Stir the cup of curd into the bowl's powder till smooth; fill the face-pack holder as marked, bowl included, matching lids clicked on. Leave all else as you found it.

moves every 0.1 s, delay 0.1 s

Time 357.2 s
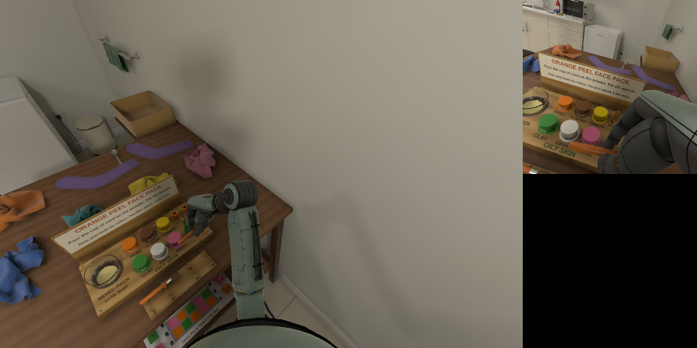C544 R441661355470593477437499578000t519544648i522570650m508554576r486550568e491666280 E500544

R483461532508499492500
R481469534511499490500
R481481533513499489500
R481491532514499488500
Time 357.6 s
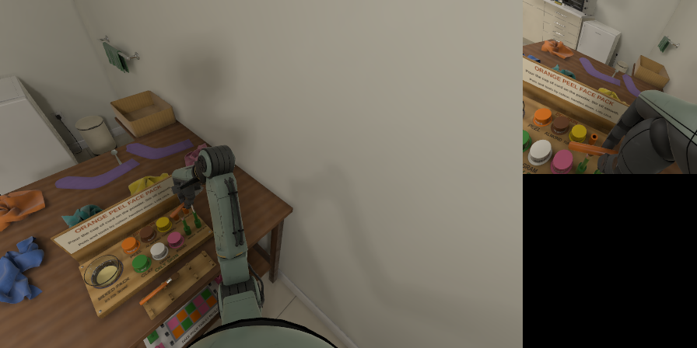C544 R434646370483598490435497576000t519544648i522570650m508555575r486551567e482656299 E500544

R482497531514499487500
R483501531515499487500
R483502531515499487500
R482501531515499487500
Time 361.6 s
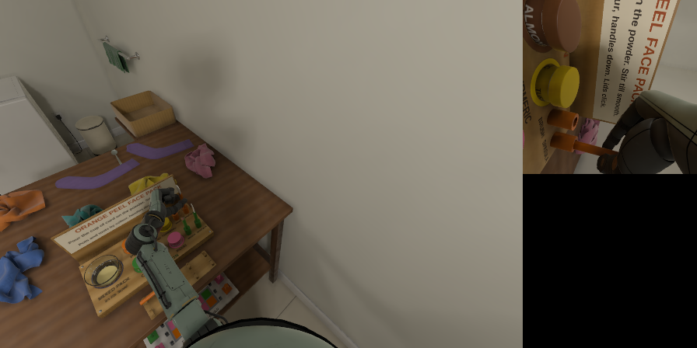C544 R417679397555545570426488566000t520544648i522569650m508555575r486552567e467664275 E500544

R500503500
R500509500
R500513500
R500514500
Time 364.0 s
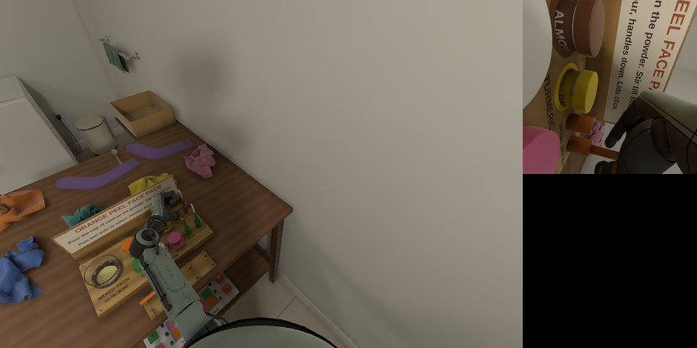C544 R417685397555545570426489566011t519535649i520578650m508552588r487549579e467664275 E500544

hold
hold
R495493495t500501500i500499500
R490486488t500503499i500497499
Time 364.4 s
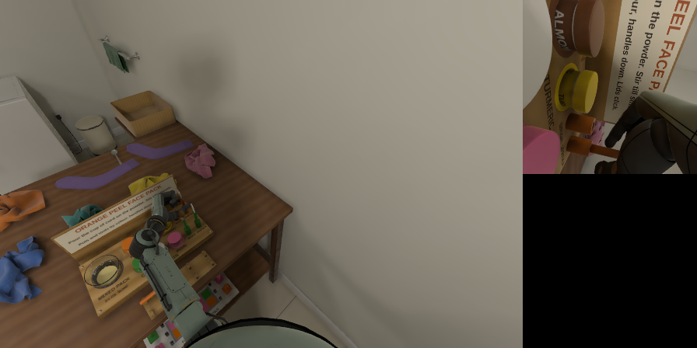C544 R417685397555545570426489566011t519535649i520578650m508552589r487549580e467664275 E500544

R487481482499500501500t501507498i501494498m500500498r500500497
R487481479497500503500t500501500i500499500m500500501r500499500
R493488478494501505500t500503500i500497500m500500499r500500499
R500497478491501508500t500506499i501494499m500500497r500501497
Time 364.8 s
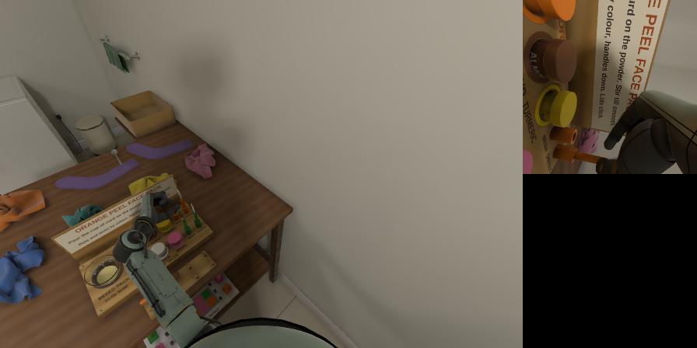C544 R411677389553549569426488566006t520539648i521575649m508552589r487548579e466664273 E500544

R503501477489500510500t500498501i500502501m500500501r500500501
R505502475487500512500
R506502474486501512500i499505501
R506503474486501512500
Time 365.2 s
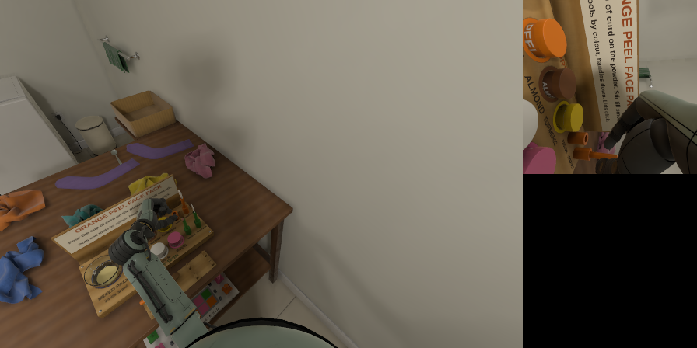C544 R412678377544569558428488568007t520538649i521576650m508552589r487548579e469666269 E500544

R506503474486501513500t500499500
R507503474486501513500
R506503475486501512500
R506504475486501512500
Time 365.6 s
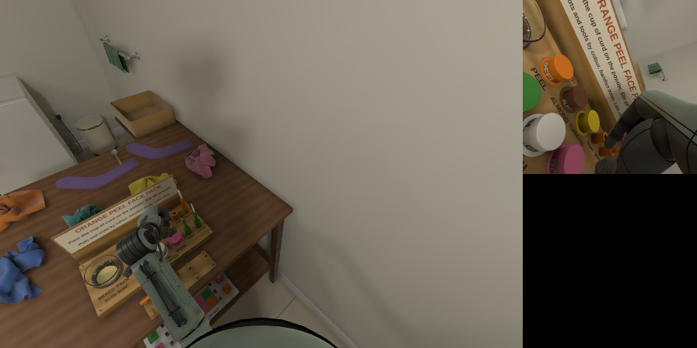C544 R414680364529586542431489571008t520536649i521576650m508552590r487548580e474668266 E500544

R506504475486501512500
R507505474485501512500
R507504475485501513500
R507505475486500513500
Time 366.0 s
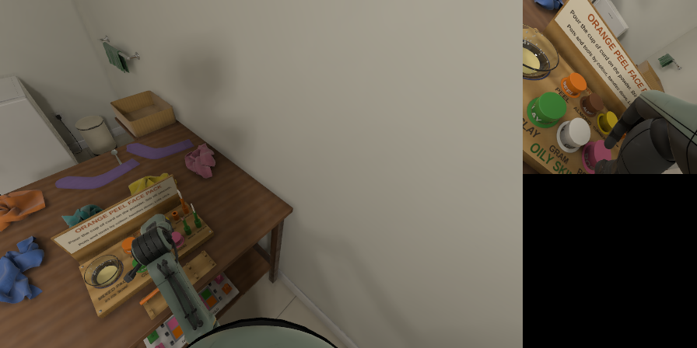C544 R416682352512597522433491574009t520536649i521576650m508552590r487548580e480670263 E500544

R506505475486500512500
R506505475486501512500
R506505475486501512500
R506506475486501512500
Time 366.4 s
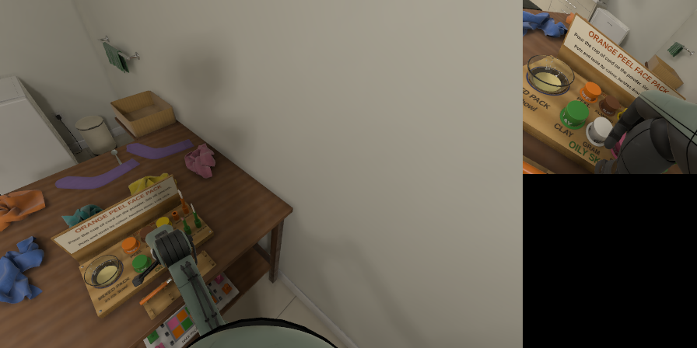C544 R417684340493600502435494576009t520536649i521576650m508552590r487548580e486671258 E500544

R507506475486500512500
R507506475486500512500
R506506476487501512500
R505506478488500511500
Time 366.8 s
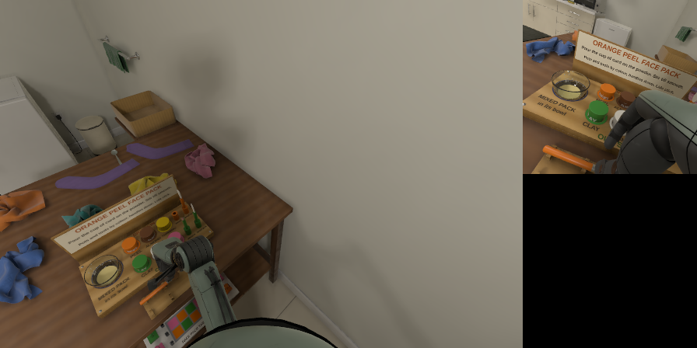C544 R419687327474595481436498577009t520536649i521576650m508552590r487548580e492673251 E500544

R503504484491500508500
R502502490494500505500
R501501495
hold
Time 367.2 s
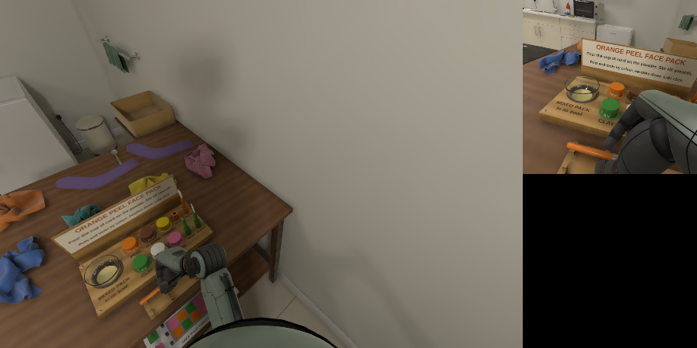C544 R420688320464588470436500577009t520536649i521576650m508552590r487548580e495673245 E500544

hold
hold
R492507502
R484514503
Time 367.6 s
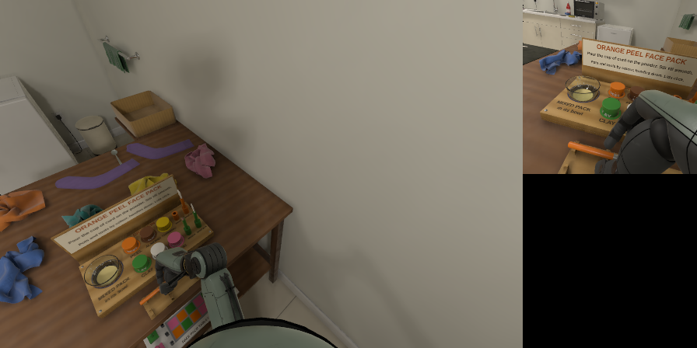C544 R420688320464588470436500577009t520536649i521576650m508552590r487548580e495673244 E500544

R480521503
R481524503
R489522502
R497516501
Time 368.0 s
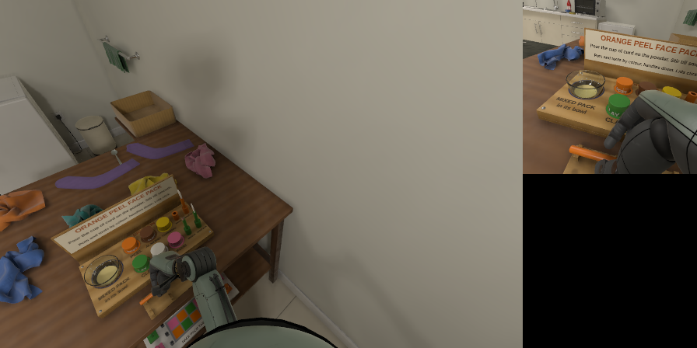C544 R412698322465588470436500577009t520536649i521576650m508552590r487548580e495673246 E500544

R500509500
hold
hold
Rt500503500i500499500
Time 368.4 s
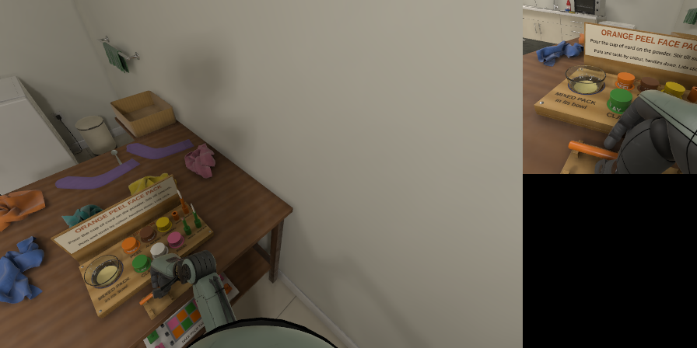C544 R411701322464588470436500577009t520536649i521576650m508552590r487548580e495673245 E500544

Rt500506500i501496500
hold
Rt499506499i500496500
Rt500505499i500496500
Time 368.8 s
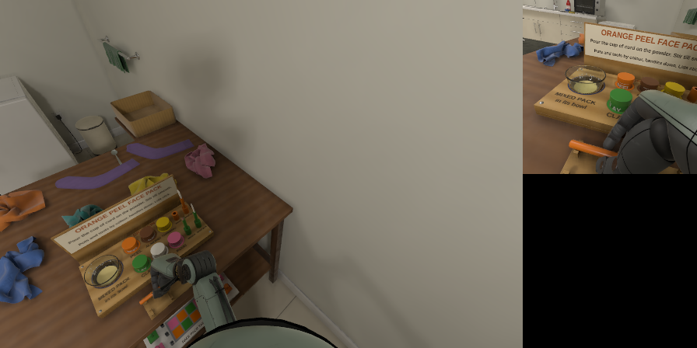C544 R411701322464589470436500577002t520541649i522572650m508552590r487548580e495673245 E500544

Rt500505500i500496500
Rt500501499i500498499
Rt501506498i501494498m500500497r500501498
Rt501511496i502489496m500499496r500500496
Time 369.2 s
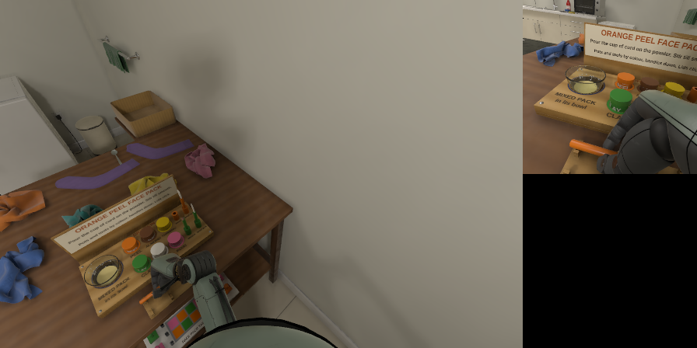C544 R411701322464589470436500577000t519543649i521571650m508552590r487548580e495673245 E500544

Rt501512496i502489496
R500499500i502489496m500500496r500500496
R500491500m500500496r500500497
R500481501m500500496r500500497
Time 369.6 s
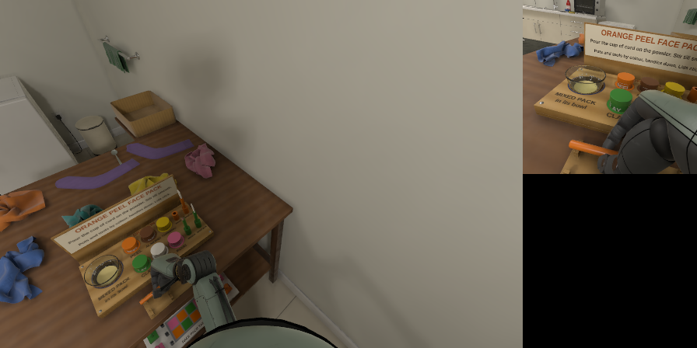C544 R411701322464588470436500577000t519544648i522570650m508552585r487549575e495673245 E500544

R500473503501499499500m500500496r500501497
R499469505502498498500
R498473510505497496500t502511497m500500496r500501497
R497479517507496494500
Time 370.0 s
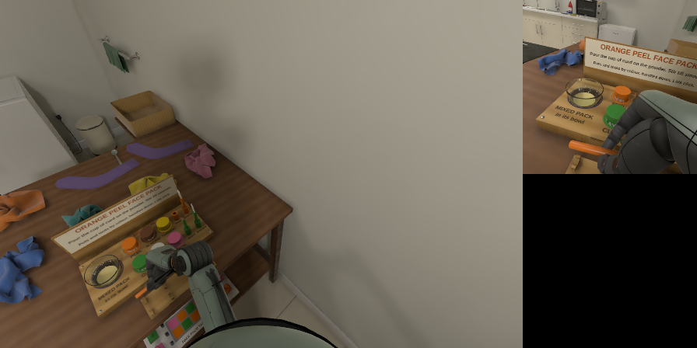C544 R411689324466590473435499576000t519544648i522570650m508552580r487549571e493673249 E500544

R496481523510494493500m500501497r500501497
R496481526512493491500
R496482527512493490500
R495485527512493490500m500501499r500501499
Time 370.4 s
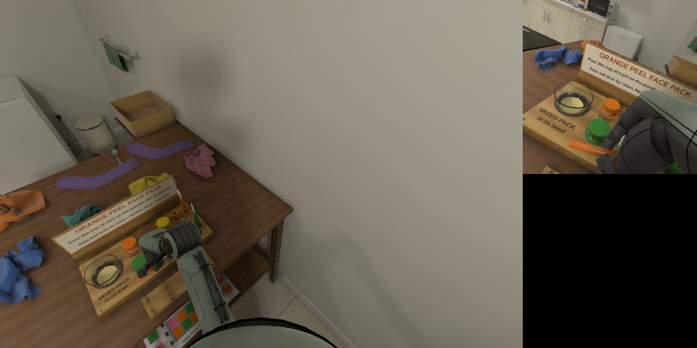C544 R410680335480597485428496569000t519544648i522570650m508553577r487551568e486671260 E500544

R495489527512493490500
R496491527513493490500
R496493527513493490500
R496495527512493489500
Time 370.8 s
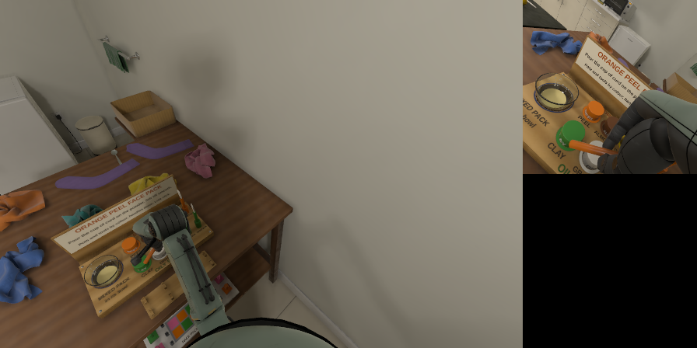C544 R409676348496600503420495560000t519544648i522570650m508554576r487551567e478668271 E500544

R496498527512493489500
R496499527512493490500
R496499527512493490500
R496500527513493489500
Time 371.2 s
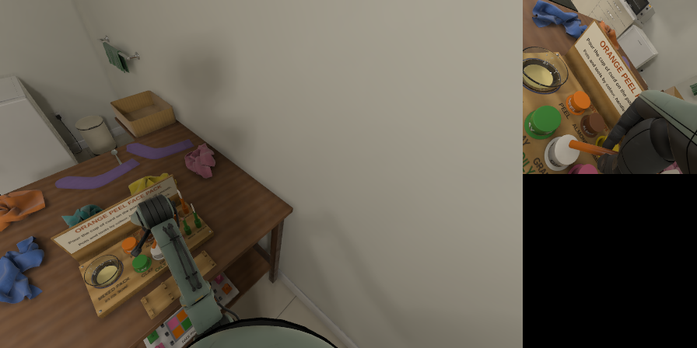C544 R408675361512597521413500550000t519544648i522570650m508554576r487551567e472664278 E500544

R496500527513493489500
R496500526512493490500
R496499526512492490500
R497499527512492489500
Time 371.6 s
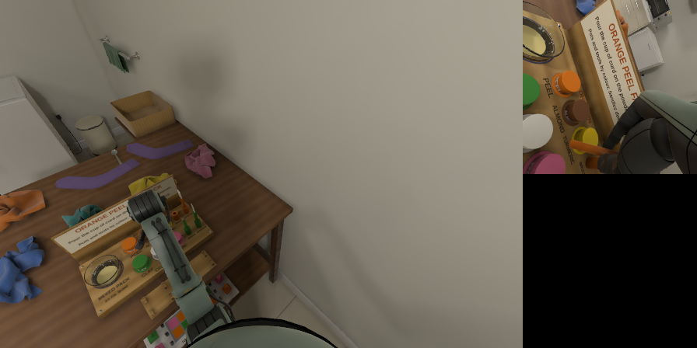C544 R407675374524588540409507541000t519544648i522570650m508554576r487551567e467661282 E500544

R497499527512493489500
R496499526511493489500
R496498525510493490500
R497499522509494491500
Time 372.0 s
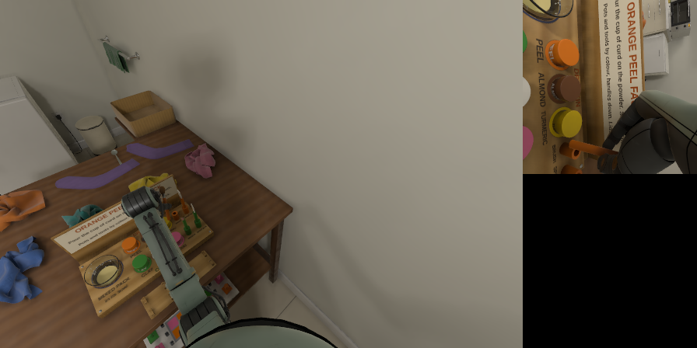C544 R406673387533575557407517532000t519544648i522570650m508554576r487551567e463658286 E500544

R498499516508496493500
R499499510505497495500
R500499505
hold
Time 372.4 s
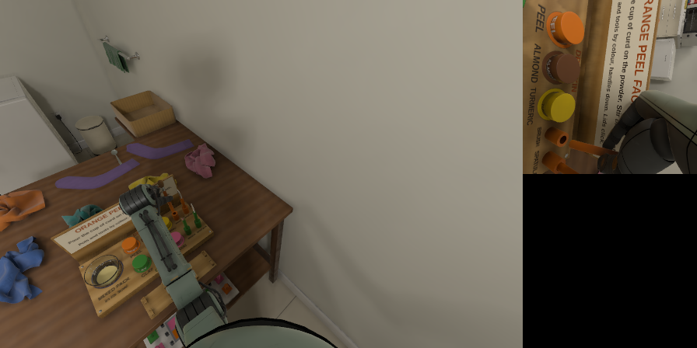C544 R405673394537566566407524528000t519544648i522570650m508554576r487551567e461656288 E500544

hold
R500500500501500500500
hold
hold
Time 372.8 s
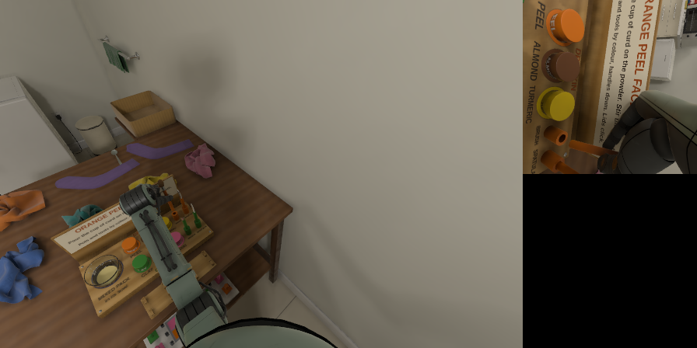C544 R405673394537565566407523529000t519544648i522570650m508554576r487551567e461656288 E500544

R501504498501500501500
R502508497502500501500
R502509497502500501500
R501509499
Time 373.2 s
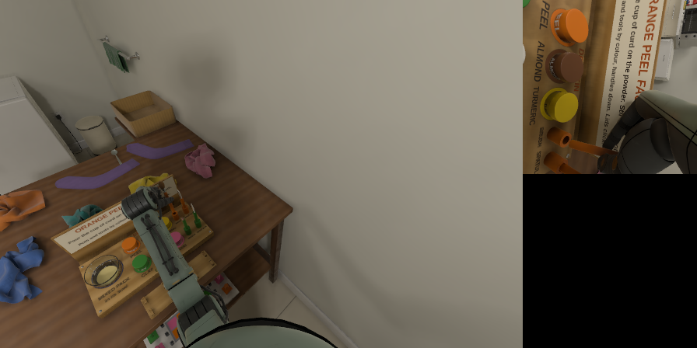C544 R405675393536564568407522529000t519544648i522570650m508554576r487551567e462658286 E500544

R500507501t503512497
R500504501
R499502501
R499501501
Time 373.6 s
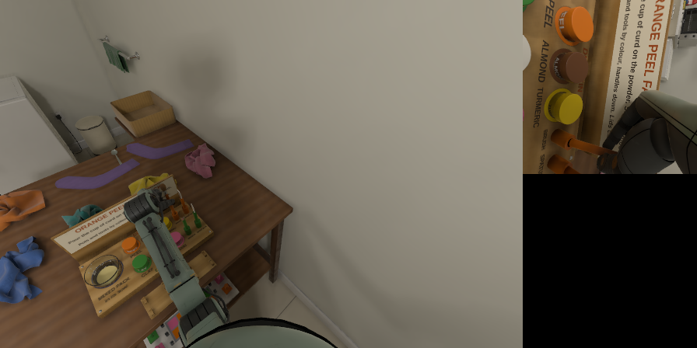C544 R405677393536564568407521529000t520544649i522570650m508554576r487551567e463659285 E500544

R498500502
R499501502501500501500
R502501498506500504500
R505501493511500508500
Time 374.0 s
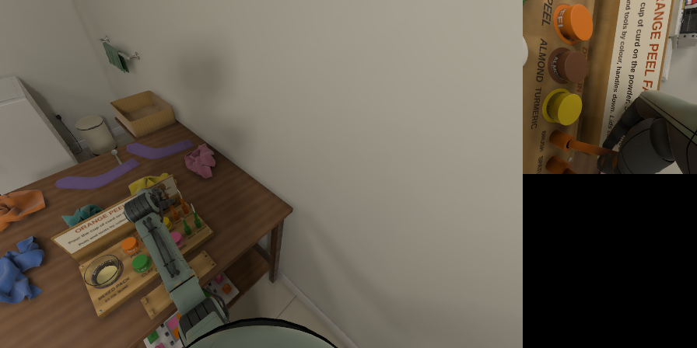C544 R405678394535563569406519530000t520544649i522570650m508554576r487551567e463658285 E500544

R506501490514500510500
R507502490515500510500
R507504491515500509500
R506505492514500509500
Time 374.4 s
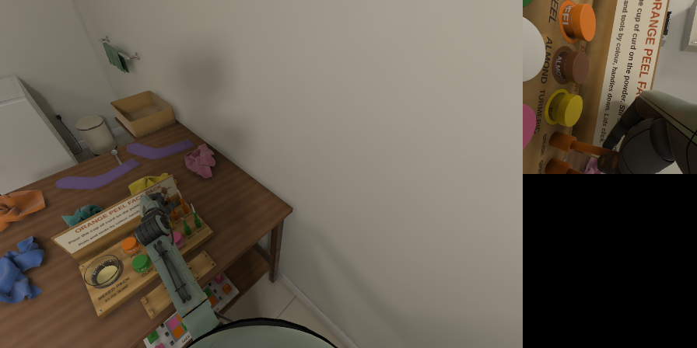C544 R407678391527552581405499532000t520544649i522570650m508554576r487551567e472666274 E500544

R503503494509499505500
hold
R500500500501500500500
hold
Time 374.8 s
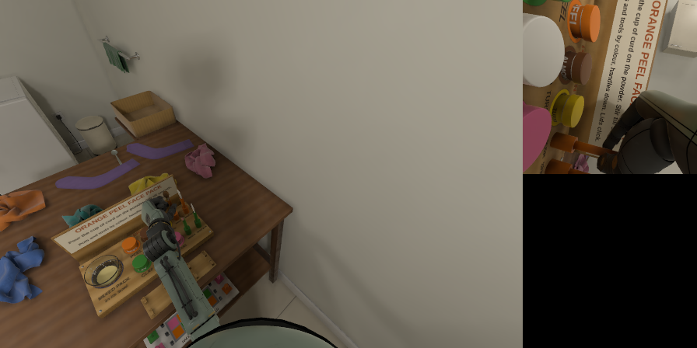C544 R408679389523545586405490530000t520544649i522570650m508554576r487551567e477669267 E500544

hold
R500506500
R500513500
R500515500
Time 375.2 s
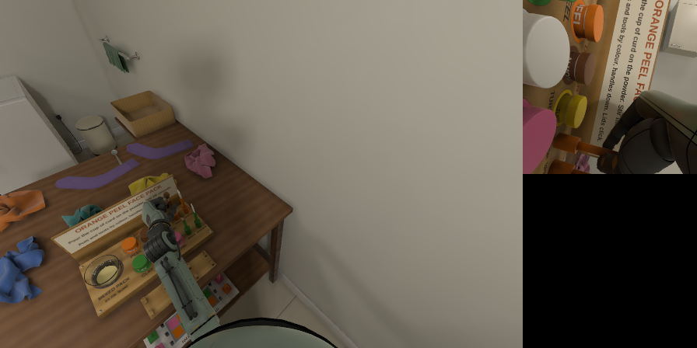C544 R408681389523545586405490531000t520544649i522570650m508554576r487551567e477669267 E500544

R500512500
R500508500
hold
hold
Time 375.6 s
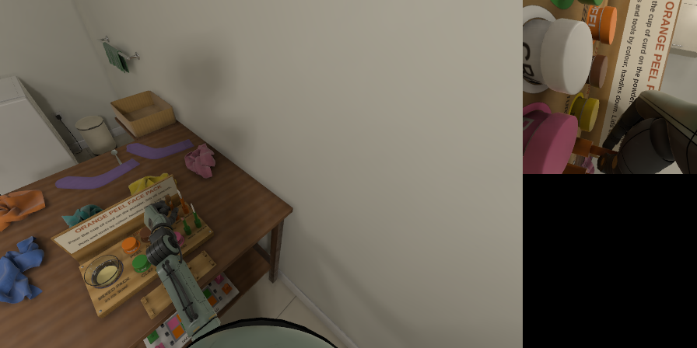C544 R408685389523545586405490531000t519544649i522570650m508554576r487551567e478669266 E500544

Rt502506498i501495498
Rt501500500i500499500
Rt500499500i500501500
hold
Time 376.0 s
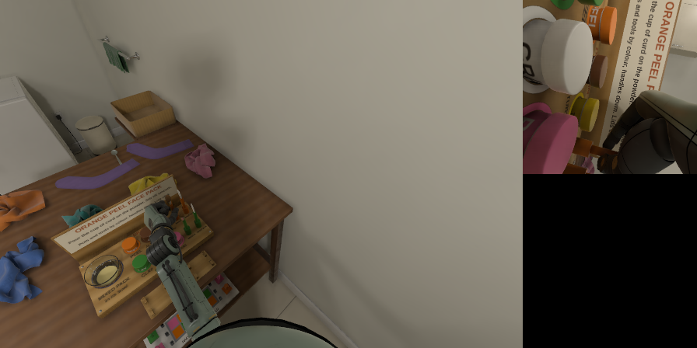C544 R408685389523545586405490531000t519543649i522571650m508554576r487551567e478669266 E500544

R500500500t500499500i500501500
Ri500501500
Rt500495500i499505500m500500501r500500501
Rt501492500i499507500m500500502r500498506
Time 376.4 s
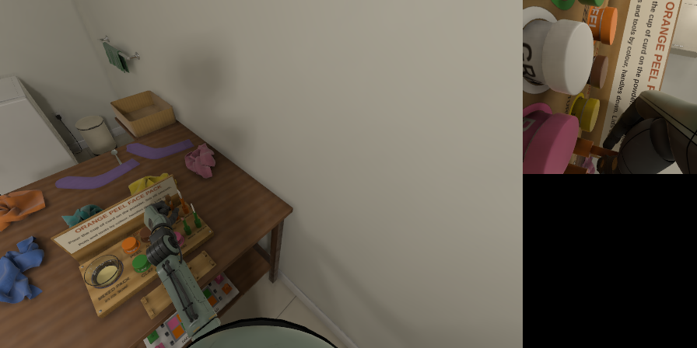C544 R408685389523545586405490531002t519542649i522572650m508554576r487551567e478669266 E500544

Rm500499508
Rt500496500i499502500m500499505r500499506
Rm500499509r500499506
Rr500499506
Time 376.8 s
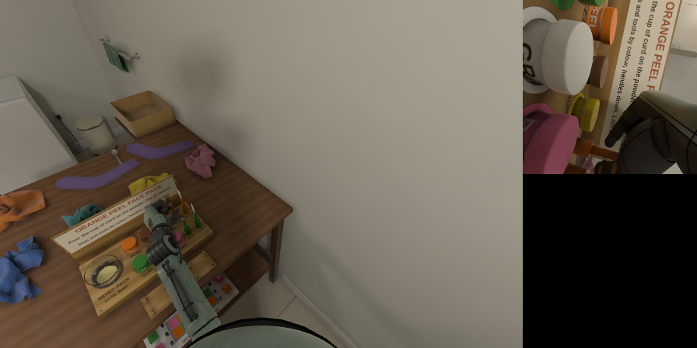C544 R408685389523545586405490531012t520535649i521579650m508553582r487549574e478669266 E500544

Rm500500506
hold
hold
R498495495
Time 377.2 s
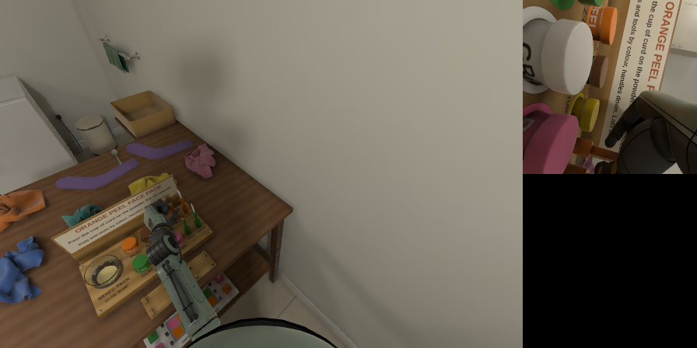C544 R408685389523545586405490531012t519534649i520578650m508552589r487548579e478669266 E500544

R497489489
R495482483
R494476480
R495469485
